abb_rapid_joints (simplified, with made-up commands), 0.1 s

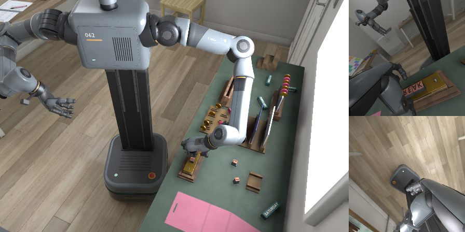R joints -35 65 13 134 -87 87 -64, 249 -181 215, -9 91 -39, -20 -40 -89, 96, tips 17 -13 122, 29 106 123, 6 107 125, -18 107 121. L joints 11 83 -49 90 -56 64 63, 363 346 62, -2 0 -100, 23 97 0, 30, tips 17 -14 108, 27 -78 109, 6 -43 74, -13 -40 66. Torso joints 719. Base. Camera 1002 249 1009, -67 0 -74, -1 100 2
T_ROB_R: MoveAbsJ [-35.1,64.5,12.9,134.5,-86.8,86.7,-64.0], v10, fine, tool0;
T_ROB_R: g_MoveTo 96.0;
T_ROB_R: Set_thumb [16.9,-12.7,121.9];
T_ROB_R: Set_index [29.1,106.0,123.5];
T_ROB_R: Set_middle [5.6,107.0,124.6];
T_ROB_R: Set_ring [-18.0,106.8,121.1];
T_ROB_L: MoveAbsJ [11.5,83.4,-48.7,89.8,-55.7,64.2,63.3], v10, fine, tool0;
T_ROB_L: g_MoveTo 29.9;
T_ROB_L: Set_thumb [17.4,-14.2,108.4];
T_ROB_L: Set_index [26.8,-78.0,108.7];
T_ROB_L: Set_middle [5.6,-43.3,74.4];
T_ROB_L: Set_ring [-13.1,-40.1,66.4];
Set_torso [718.7];
Set_base [0.0,0.0,0.0];

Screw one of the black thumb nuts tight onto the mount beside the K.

T_ROB_R: Set_thumb [16.8,-12.7,121.9];
T_ROB_L: MoveAbsJ [11.1,85.6,-47.7,91.8,-54.5,64.6,64.0], v100, fine, tool0;
T_ROB_L: g_MoveTo 29.7;
T_ROB_L: Set_thumb [17.5,-14.1,108.4];
T_ROB_L: Set_index [26.8,-78.1,108.6];
T_ROB_L: Set_middle [5.6,-43.3,74.5];
T_ROB_L: Set_ring [-13.2,-40.1,66.5];
